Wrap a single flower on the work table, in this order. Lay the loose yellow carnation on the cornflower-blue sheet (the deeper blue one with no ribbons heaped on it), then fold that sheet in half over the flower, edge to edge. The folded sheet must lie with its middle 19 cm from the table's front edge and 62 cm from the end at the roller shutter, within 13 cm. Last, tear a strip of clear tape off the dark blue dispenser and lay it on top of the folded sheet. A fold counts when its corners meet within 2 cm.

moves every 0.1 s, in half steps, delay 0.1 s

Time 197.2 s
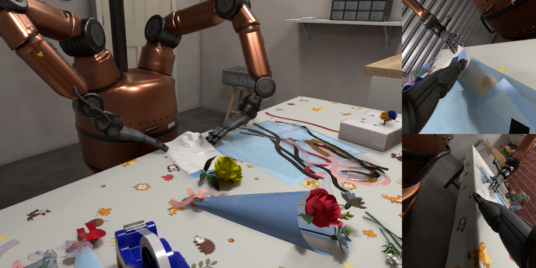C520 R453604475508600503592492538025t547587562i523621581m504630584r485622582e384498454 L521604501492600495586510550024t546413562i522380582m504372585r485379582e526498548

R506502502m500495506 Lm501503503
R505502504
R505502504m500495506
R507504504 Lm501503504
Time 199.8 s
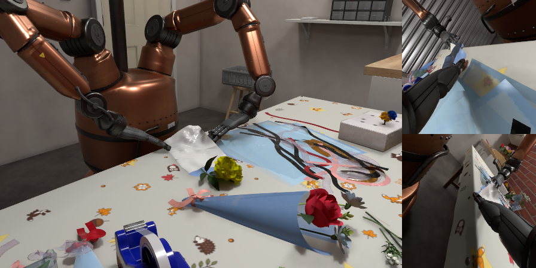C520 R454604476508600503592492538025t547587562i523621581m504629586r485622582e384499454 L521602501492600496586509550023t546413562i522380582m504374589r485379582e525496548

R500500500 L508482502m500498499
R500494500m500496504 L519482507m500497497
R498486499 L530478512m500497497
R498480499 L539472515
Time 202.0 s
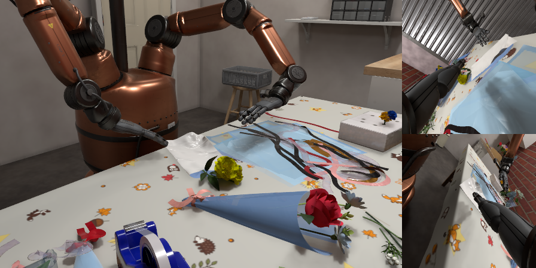C520 R454594462507600502592493538025t547587562i523621581m504628586r485622582e397481459 L538586488476594475567534566024t546413562i522380582m504373589r485379582e530498555

L428512513518516478500
L425510515519516476500
L427510515519516476500
L427512515518516478500e446458462
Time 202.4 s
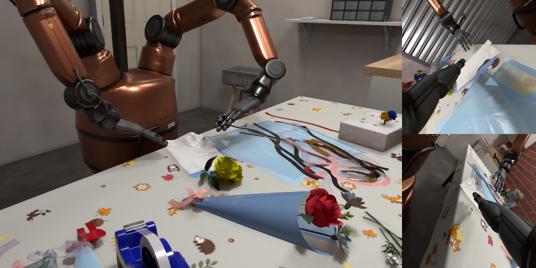C520 R454594462507600502592493538025t547587562i523621581m504628586r485622582e397481459 L523588491491599491578513561024t546413562i522380582m504373589r485379582e522487549

L439520512517514482500e452474462
L454528508514510485500e467494468
L474536505e486512477
L491536502e502522486
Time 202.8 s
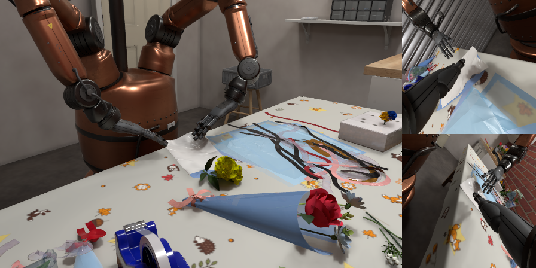C520 R454594462507600502592493538025t547587562i523621581m504628586r485622582e397481459 L512593494503600502584496554024t546413562i522380582m504373588r485379582e515484543

L498532501500500500500e508524492
L500522500
L500512500
hold
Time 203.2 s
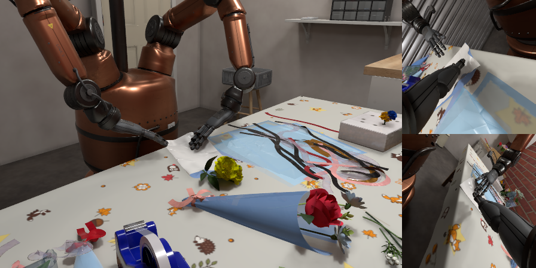C520 R454594462507600502592493538025t547587562i523621581m504628586r485622582e397482459 L510600494504600503584495554024t546413562i522380582m504373588r485379582e515488541

Lm500498497
Lm500497496
hold
Lm499497495
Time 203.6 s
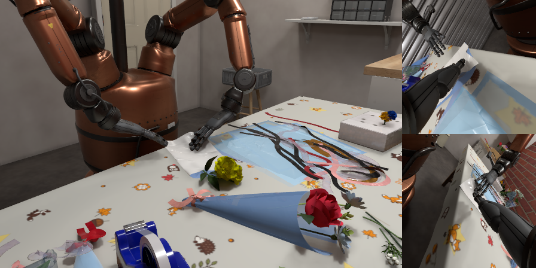C520 R454594462507600502592493538025t547587562i523621581m504628586r485622582e397481459 L510600494504600503584495554025t546413562i522380582m504372587r485379582e516489541

Lm500498498
hold
L499500502
L499502502m500499499
L500502500
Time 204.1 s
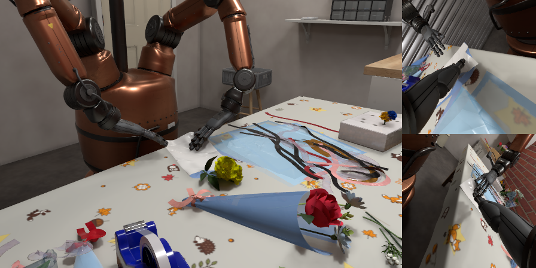C520 R454594462507600502592493538025t547587562i523621581m504628586r485622582e397481459 L510600494504600503584495554025t546413562i522380582m504370585r485379582e516489541

L500504500
L500504500
L500504500
L502504501
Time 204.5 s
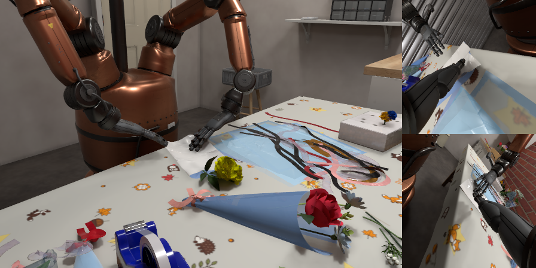C520 R454594462507600502592493538025t547587562i523621581m504628586r485622582e397481459 L510601494504600502584495554026t546413562i522380581m504369583r485379582e516489541

L504502501m500501501
L506502500m499502502
L510502501
L510502501m499505505
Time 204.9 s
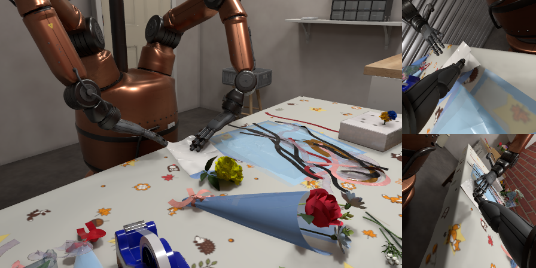C520 R454594462507600502592493538025t547587562i523621581m504628586r485622582e397481459 L511601494504600502584496554026t546413562i522380581m504368582r485379582e516490541

L510502501m499506506
L510504501
L508504500m499506506
L506502500m499507507
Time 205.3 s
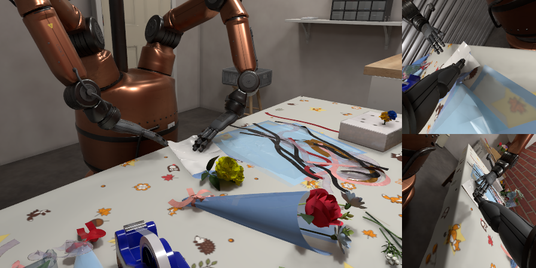C520 R454594462507600502592493538025t547587562i523621581m504628586r485622582e397481459 L513602494503600502584496554026t546413562i522380581m504369582r485379582e517491541

Lm499507508
Lm499508509
hold
hold
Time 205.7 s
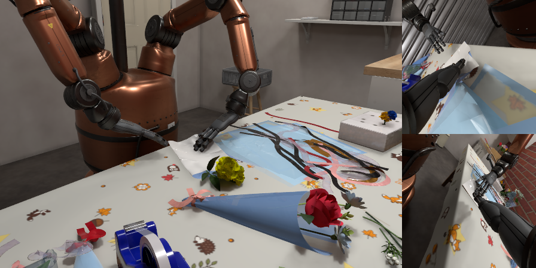C520 R454594462507600502592493538025t547587562i523621581m504628586r485622582e397481459 L514601494503600502584497554025t546413562i522380581m504370583r485379582e518491542

Lm499508509
hold
Lm499508510
Lm499509510
hold
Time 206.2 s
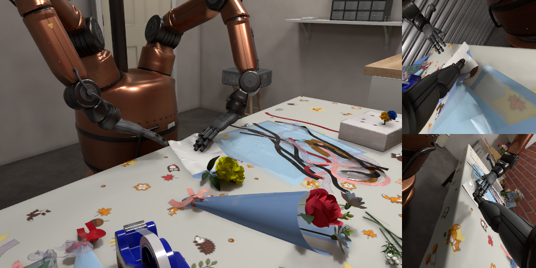C520 R454594462507600502592493538025t547587562i523621581m504628586r485622582e397481459 L514601494502600501584497554026t546413562i522380581m504370584r485379582e518491542

L500504500
hold
Lm499509509
L502504501
hold
L501504502
hold
L502504501
hold
Lm499509508
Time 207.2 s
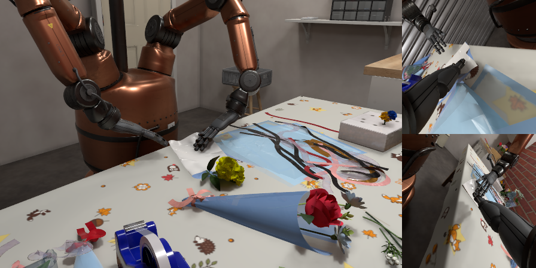C520 R454594462507600502592493538025t547587562i523621581m504628586r485622582e397481459 L514601494502600501584497554025t546413562i522380581m504372586r485379582e518491542

L501504502
hold
hold
hold
L502504501m500507507
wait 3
Lm500507507
Lm500506507
hold
hold
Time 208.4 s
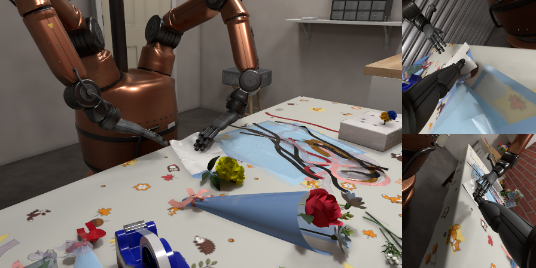C520 R454594462507600502592493538025t547587562i523621581m504628586r485622582e397481459 L514601494503600501584497554025t546413562i522380581m504371586r485379582e518491542

hold
L498502501
Lm499506506
L500504500
hold
Lm500505505
